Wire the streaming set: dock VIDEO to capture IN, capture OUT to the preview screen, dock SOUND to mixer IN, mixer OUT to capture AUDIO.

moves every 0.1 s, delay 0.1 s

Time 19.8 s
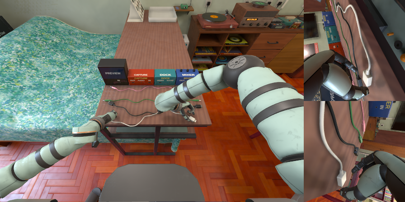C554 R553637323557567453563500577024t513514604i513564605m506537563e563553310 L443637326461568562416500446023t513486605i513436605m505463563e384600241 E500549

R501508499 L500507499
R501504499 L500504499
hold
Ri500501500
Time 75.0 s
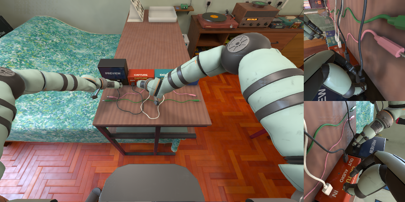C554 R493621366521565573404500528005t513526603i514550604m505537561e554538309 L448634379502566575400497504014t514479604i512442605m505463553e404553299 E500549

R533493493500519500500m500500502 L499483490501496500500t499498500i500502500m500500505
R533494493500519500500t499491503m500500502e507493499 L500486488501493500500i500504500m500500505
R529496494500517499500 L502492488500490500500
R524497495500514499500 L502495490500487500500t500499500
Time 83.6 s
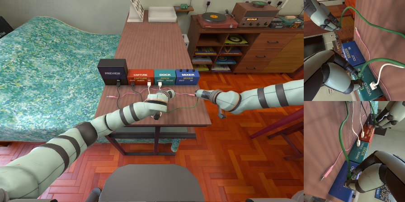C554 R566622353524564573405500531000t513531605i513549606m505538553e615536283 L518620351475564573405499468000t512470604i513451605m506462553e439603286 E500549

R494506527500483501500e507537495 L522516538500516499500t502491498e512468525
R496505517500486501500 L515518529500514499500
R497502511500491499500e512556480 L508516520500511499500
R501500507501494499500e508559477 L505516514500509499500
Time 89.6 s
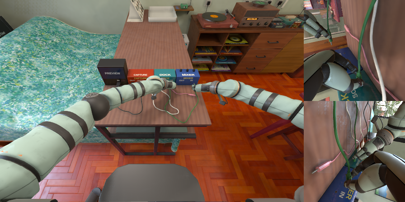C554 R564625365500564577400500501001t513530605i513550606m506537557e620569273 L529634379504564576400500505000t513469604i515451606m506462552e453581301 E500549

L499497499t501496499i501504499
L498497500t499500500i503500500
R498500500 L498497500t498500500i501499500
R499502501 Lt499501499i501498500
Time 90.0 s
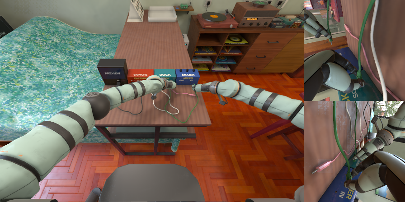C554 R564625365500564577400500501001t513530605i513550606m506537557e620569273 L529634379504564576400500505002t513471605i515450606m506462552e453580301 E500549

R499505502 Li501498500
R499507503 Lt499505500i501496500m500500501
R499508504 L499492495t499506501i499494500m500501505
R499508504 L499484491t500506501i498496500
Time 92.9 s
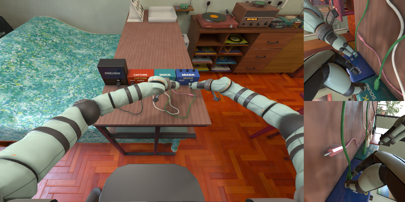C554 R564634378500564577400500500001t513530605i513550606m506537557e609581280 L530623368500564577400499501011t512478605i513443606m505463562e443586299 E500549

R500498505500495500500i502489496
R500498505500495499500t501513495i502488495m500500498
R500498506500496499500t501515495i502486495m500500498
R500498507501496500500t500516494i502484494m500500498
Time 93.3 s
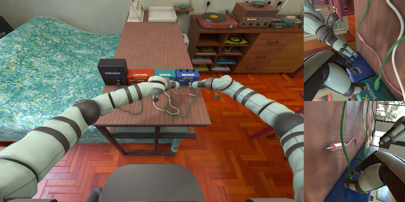C554 R565634379495565576400500493000t514530605i514549606m506537555e607582282 L529623368500564577400499501011t512478605i513443606m505463562e443586300 E500549

R500498508501495500500t500517493i503481492
R501498507500495500500t500518493i504479491
R500498506t499518492i504478490m500501499
Rt497517493
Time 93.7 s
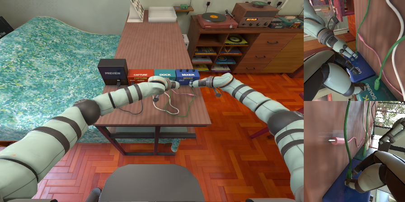C554 R565634382489565576401500486000t516533604i515550606m506537554e603582286 L530623369500564577400499501011t512478605i513443606m505463562e444586300 E500549

hold
hold
R499499502501504499500
R499499498501507499500
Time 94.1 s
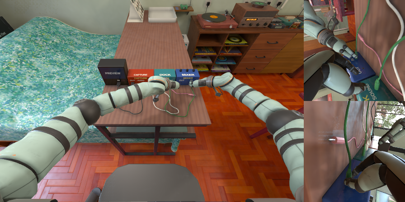C554 R565634382489565575401500486000t516533604i513549606m506538553e603582286 L530623369500564577400499501011t512478605i513443606m505463562e444586300 E500549

R499499497501506500500
R499499496500505500500
R499499496
R499498497
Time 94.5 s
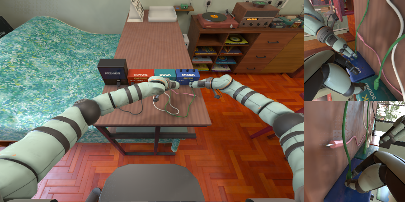C554 R565634379496565576400500495000t513532604i513549606m506538553e607582282 L530623368500564576400500501011t512478605i513443606m505463562e444586299 E500549

Rt499513495i503484493
Rt500515494i504482492
Rt500512495i503485494 L498498498
R499498499t500504499i500495499 L495497498500497500500
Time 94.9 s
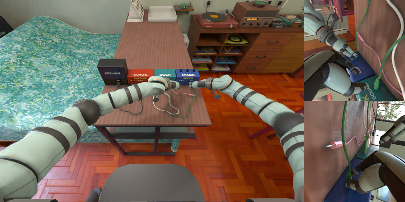C554 R565634379496564576400500495000t512532604i516549606m506538553e607582282 L529623368500564576400500501011t512478605i513443606m505463562e443586299 E500549

R499498500t500499500i497500500 L491496497500495500500
Rt501499500i499501500 L486496496501493499500
Rt501498500i499501499 L482495496501490499500
Rt500497500i499501499 L477494496500487500500
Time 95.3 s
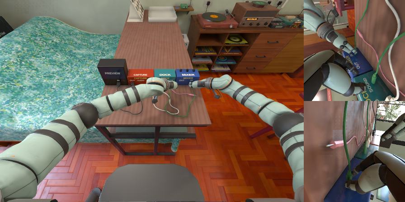C554 R565634380496564576400500495002t512530604i514552606m506538553e606582282 L525622367494564577400500492011t512478605i513443606m505463562e441589298 E500549

R499497499t500493500i499505499m500500501 L474494496500486501500
R499490496t500492500i499507499m500501503 L471493495501484500500
R499483492500501500500i500504500m500499504 L469492494501482500500
R499483490500505500500t500497500m500498506 L468493493501482500500
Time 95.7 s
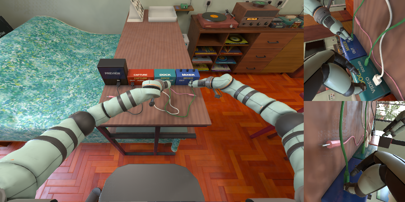C554 R565632379496565576400500495012t512524604i513557605m506539555e607581282 L513620365477564573405500470011t512478605i513443606m505463562e437596293 E500549

R497487489500509500500m500499504 L470495494500483500500
R497492492500510500500i500499500m500500503 L477496496500487501500
R495496496500509500500m500500502e503475508 L485497497500491501500
R491499498500509499500e495458522 L488498498501493500500
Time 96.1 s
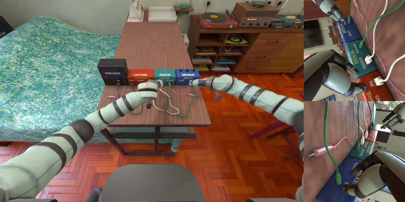C554 R564628376507564576400500509013t512522604i513557605m506537560e613570281 L500619364460564566414500449011t512478605i513443606m505463562e435602287 E500549

R495497497500509500500m500500502e488444529 L489499498501494500500
R497496495500508502500e483448526 L488499498500494500500
R502497495500511500500e480459521 L487497498500493500500
R501497495499516499500m499500501e475466521 L482497497500489500500
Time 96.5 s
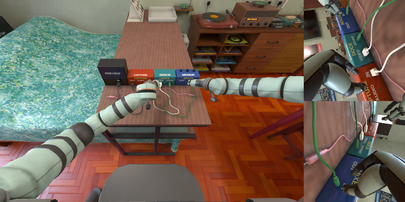C554 R563627375515564575402498521013t512522604i513557605m506537561e610553290 L496619363455564563419500442011t512478605i513443606m505463562e435604285 E500549

R501498495499521499500e472473520 L476498496500486501500
R499498494500525499500e475484516 L472499497501485501500
R497498494500527499500e483499511 L469500497501485500500
R496500492499528499500e484505510 L467501497500485500500
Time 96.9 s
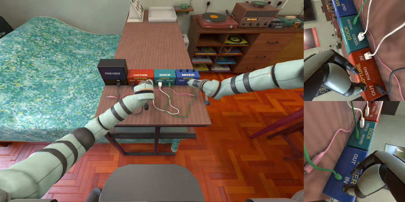C554 R564627374539564567414499551013t512522604i513557605m505537562e600541297 L485619362443563553432500427011t512478605i513443606m505463562e436607282 E500549

R496501492499528499500e478506513 L466502497500486500500
R496501492499528499500 L467502497500486500500
R495500492500528500500 L467503498500486501500e495503495
R495499493500529500500 L467505498500486501500
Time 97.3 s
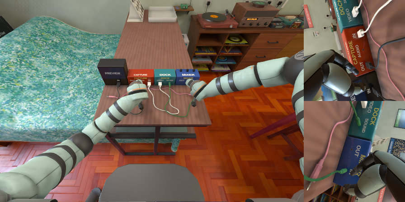C554 R564627370563564544442501582013t512522604i513557605m505537562e592542302 L470620361433564539449500414011t512478605i513443606m505463562e434610278 E500549

R495500494500529500500 L468506498500487500500
R496500494500528500500 L468506498501487500500
R497500494500528500500e471513509 L468507499501487500500
R498500494500527500500 L470507499500487500500
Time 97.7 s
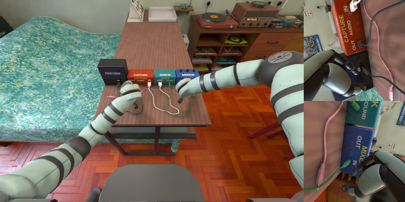C554 R564627367576563514481501598013t512522604i513557605m505537562e582548306 L456623360427563525468500405011t512478605i513443606m505463562e432612275 E500549

R498499494501526500500 L472506499500488500500
R498499494501523500500 L477504499500491501500
R499500495500518500500 L481504499500492501500
R499499496500512500500 L485502499500494500500
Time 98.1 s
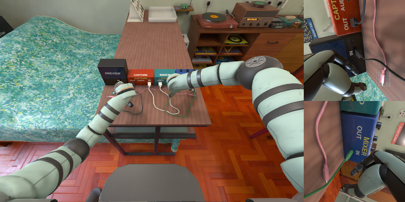C554 R563627364576563486518500598013t512522604i513557605m505537562e572552308 L444627360424563513483500401011t512478605i513443606m505463562e431613273 E500549

R500499497500508500500 L490501498500496500500
L494500498500497500500e497498503
R500498499500501500500
R500498499
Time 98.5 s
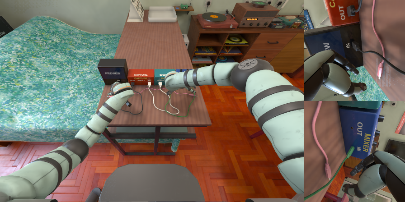C554 R563628363574563478528500596013t512522604i513557605m505537562e569554309 L440628359423563508489500401011t512478605i513443606m505463562e430613273 E500549

hold
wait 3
R502498499 L501499500
hold
hold
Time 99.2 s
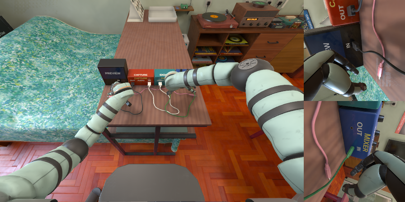C554 R563627363574563478528500596013t512522604i513557605m505537562e569554309 L441628359423563508489500401011t512478605i513443606m505463562e430612274 E500549

hold
R496506500 L500503499
R492514501 L500509499
R490518501500499500500 L500514500500499500500
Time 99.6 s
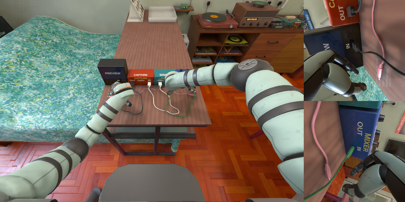C554 R562630363574563478528500596013t512522604i513557605m505537562e566557309 L441629360423563508489500401011t512478605i513443606m505463562e430613273 E500549

R491517500 L500516500
R495515500 L500513500500499500500
R499513499 L500510499
R504509497 L500509499
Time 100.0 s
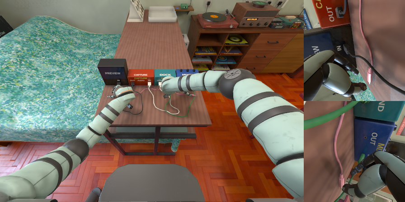C554 R560637364575563478527500596013t512522604i513557605m505537562e563563308 L441635360423563507491500400011t512478605i513443606m505463562e430613273 E500549

R507505497 L500509499
R509503496 L500507499
R509501496 L501505499
hold
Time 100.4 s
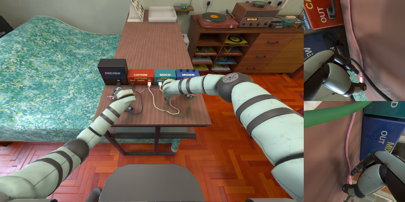C554 R562640363575563479527500596013t512522604i513557605m505537562e564565307 L441640360423563507491500400011t512478605i513443606m505463562e430613273 E500549

R502499498 L500500499
Rt501503500i500498500 Lt500496500i499504500
Rt500505500i500495500 Lt500494500i500506500
Lt500494500i500507500
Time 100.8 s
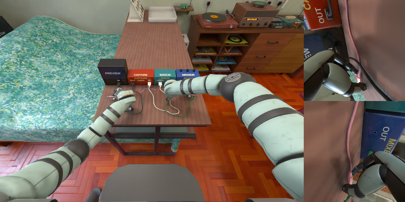C554 R563641363575563479527500596012t512522604i513557605m505537562e565565308 L441641360423563507491500400011t513477605i513444606m505463562e431613273 E500549

Rt500505500i500495500 Lt500494500i501507500
Rt501504500i501494500 Lt500494500i501508500
Rt501504500i501494500 Lt500494499i501508499
Rt500504500i501493499 Li501508498
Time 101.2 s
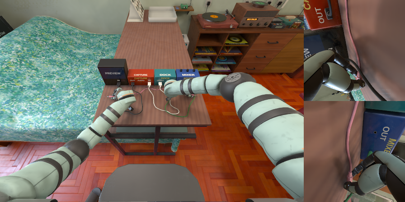C554 R563641363575563479527500596005t512528604i513553606m505537562e565565307 L441641360423563507491500400001t512471605i513450607m505463562e430613273 E500549

Rt500504500i501492499 Lt501490497i502513496m500500498
R500499499t500501500i501495499 Lt501491498i502511497m500500497
Rt501505498i502492497m500500499 Lt501490497i502511496
Rt501509497i502489496m501500497 Lt501489497i502512496m500500497
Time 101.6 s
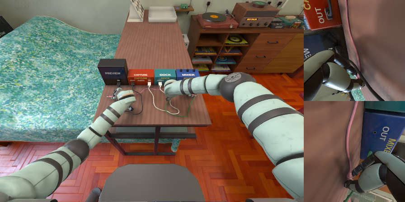C554 R563640363575563479527500596002t512530605i513550606m505537562e565565308 L441641360423563507491500400001t512470605i513451607m505463561e431613273 E500549

Rt501510496i502489496 Lt501488496i502513495m500500497
Rm500500497 Lt501489497i502512496
Ri502489496m500500497 Lt501490497i502511497m500500497
Rt501509497 Lt501489497i502512496
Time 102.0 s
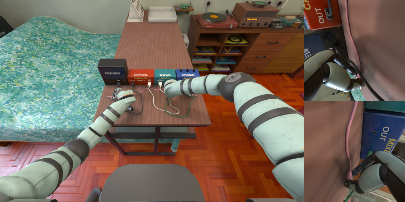C554 R563640363575563479527500596000t513530604i513550606m506537559e565565307 L441641360423563507491500400000t512470605i513452606m505463557e430613273 E500549

Rm500500497 Li502513496m500500498
Lt501487496i502514495m500500498
R499499499 L500497498t501488496
R492499501m500500498 L500491496t502487496i503515495m500499498
